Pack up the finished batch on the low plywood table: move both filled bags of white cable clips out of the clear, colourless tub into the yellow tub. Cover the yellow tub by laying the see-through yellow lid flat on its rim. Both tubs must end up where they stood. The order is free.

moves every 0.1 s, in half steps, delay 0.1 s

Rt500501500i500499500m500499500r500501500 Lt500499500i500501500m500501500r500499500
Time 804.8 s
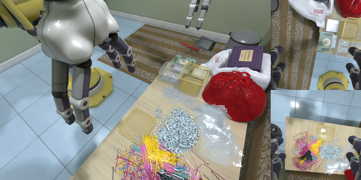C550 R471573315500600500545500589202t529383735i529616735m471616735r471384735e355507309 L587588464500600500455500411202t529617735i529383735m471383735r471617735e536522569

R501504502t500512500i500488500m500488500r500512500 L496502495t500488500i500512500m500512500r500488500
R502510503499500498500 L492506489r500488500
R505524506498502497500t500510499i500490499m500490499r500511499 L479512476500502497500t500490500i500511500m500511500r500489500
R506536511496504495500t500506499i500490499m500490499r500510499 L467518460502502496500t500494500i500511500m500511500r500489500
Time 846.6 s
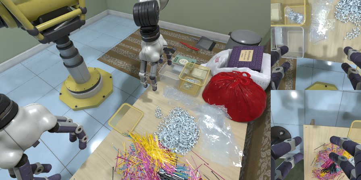C550 R429619281515598491552500586088t530443734i529557735m471557735r471443735e299528291 L520635394519598504448514416186t530608735i529396735m471394735r471607735e529531505

L411518449491502502500
L411520449491504502500
L412522451493504500500
L410520451490502500500e471504449
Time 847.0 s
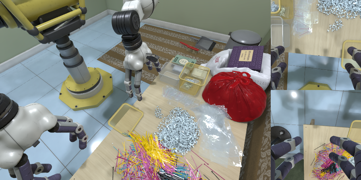C550 R429619281515598491552500586088t530443734i529557735m471557735r471443735e299528291 L501639382520598499447510416200t530613734i529387734m471387734r471613734e524533494

L410520451490502500500e470504450
L411518449490504500500
L412520451490504500500
L411522449490504500500
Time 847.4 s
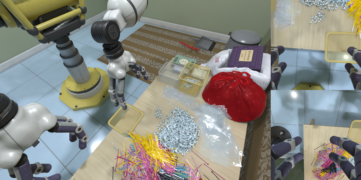C550 R429619281515598491552500586088t530443734i529557735m471557735r471443735e299528291 L481644371521597493446505416200t530613734i529387734m471387734r471613734e516535481

L414526450490504500500
L420534451490502500500
L432544451493502500500
L448550454
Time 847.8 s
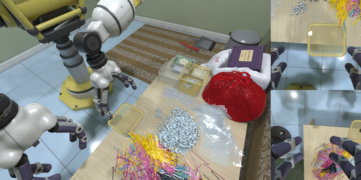C550 R429619282515598491552500586088t530443734i529557735m471557735r471443735e299528291 L463650360522597487445501417200t530613734i529387734m471387734r471613734e507539469

L471542469
L485528481
L497512492
hold
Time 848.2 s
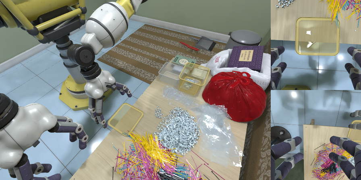C550 R429619282515598491552500586088t530443734i529557735m471557735r471443735e299528291 L457658354522597487444501417200t530613734i529387734m471387734r471613734e500546461

hold
hold
L500508497t500494500i500505500m500505500r500495500
L500518497
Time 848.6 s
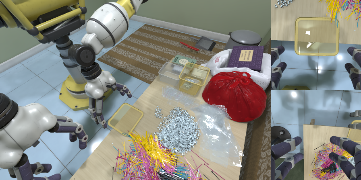C550 R429619281515598491552500586088t530443734i529557735m471557735r471443735e299528291 L457658354522597485444500417200t530613734i529387734m471387734r471613734e501546462

L502528496t500497500i500501500m500501500r500499500
L502532496t500493502i500509503m500509503r500491503
L500534497t500499500i500501500m500501500r500499500
L500530500t500496501i500511502m500510502r500489502
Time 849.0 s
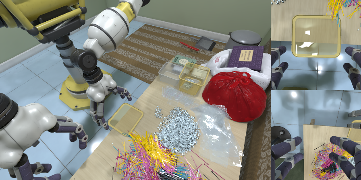C550 R429619282515598491552500586088t530443734i529557735m471557735r471443735e299528291 L457664353521597486444500417184t530604736i529395736m471395736r471605736e500549461

L500524500t500504499i500497499m500497499r500503499
L500518500i500496499m500496499
L500510500t500503499
Lm500498499r500502499
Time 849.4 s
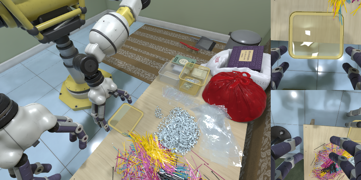C550 R429619281515598491552500586088t530443734i529557735m471557735r471443735e299528291 L457669353522597486444500417188t530607735i529394735m471394735r471606735e499553460

hold
hold
Lt500492500i500505500m500505500r500495500
Lt500486500i500511500m500511500r500489500
Li500511500m500511500r500489500
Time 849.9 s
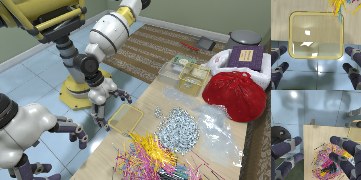C550 R429619282515598491552500586088t530443734i529557735m471557735r471443735e299528291 L457669353522597485444500417180t530602735i529396735m471396735r471604735e499553460

Lt500494500i500510500m500511500r500489500
Lt500502501i500507501m500505501r500495501
Lt500488503i500526503m500522503r500478503
Lt500473504i500543503m500539502r500462502
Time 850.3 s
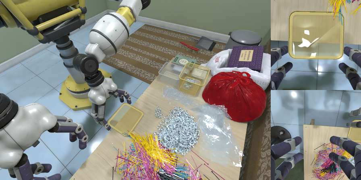C550 R429619281515598491552500586088t530443734i529557735m471557735r471443735e299528291 L457669353521597485444500417169t530599735i529404735m471409735r471591736e499553460

Lt500468503i500545502m500540500r500460500
Lt500463501i500553497m500535495r500465495
Lt500462499i500547498m500514496r500486496
Lt500469500i500538499m500494499r500506499
